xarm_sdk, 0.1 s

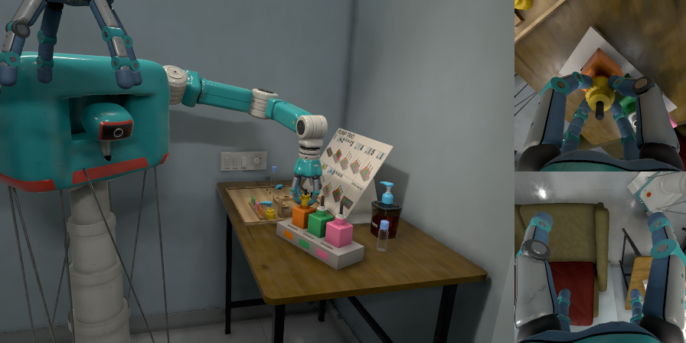R 513 -319 1216, 0 0 -100, 0 100 0, 126, tips 0 -73 123, 72 0 123, 0 72 123, -72 0 123. L 481 379 873, -2 0 -100, 46 89 -1, 30, tips 0 22 124, 22 0 124, 0 -22 124, -22 0 124. Base. Camera 895 -562 1222, -51 82 -26, 84 53 3
right.set_servo_cartesian([512.8, -319.2, 1215.6, 180.0, 0.0, 180.0])
right.set_gripper_position(850)
right.move_thumb(0.0, -72.6, 123.2)
right.move_index(72.4, 0.0, 123.3)
right.move_middle(0.0, 72.4, 123.3)
right.move_ring(-72.4, 0.0, 123.3)
left.set_servo_cartesian([481.1, 378.9, 873.4, -179.6, -1.0, 152.4])
left.set_gripper_position(203)
left.move_thumb(0.0, 21.9, 124.0)
left.move_index(21.8, 0.0, 123.8)
left.move_middle(0.0, -21.6, 124.4)
left.move_ring(-21.9, 0.0, 123.8)
base.move(0.0, 0.0, 0.0)

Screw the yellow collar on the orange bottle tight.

right.set_servo_cartesian([512.9, -319.2, 1215.5, 180.0, 0.0, 180.0])
left.set_servo_cartesian([481.4, 378.7, 873.1, -179.6, -1.0, 152.4])
left.set_gripper_position(82)
left.move_thumb(0.0, -5.1, 108.0)
left.move_index(-11.2, 0.0, 100.8)
left.move_middle(0.0, 12.4, 100.4)
left.move_ring(11.1, 0.0, 100.8)
base.move(-0.2, 0.0, 0.0)
